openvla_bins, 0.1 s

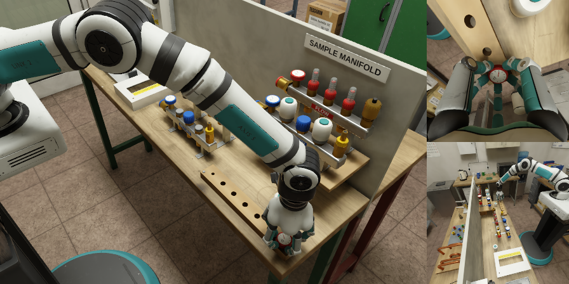R 173 236 812, 2 74 68, 75 44 -50, 37, tips 0 -26 147, 26 -8 147, 16 21 147, -16 22 147, -25 -8 147. Base. Camera 768, -2 -74 -68

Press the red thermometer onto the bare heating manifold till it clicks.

129 123 123 128 128 128 33 128 137 124 119 131 123 122 120 123 135 119 123 138 131 123 128 128 128
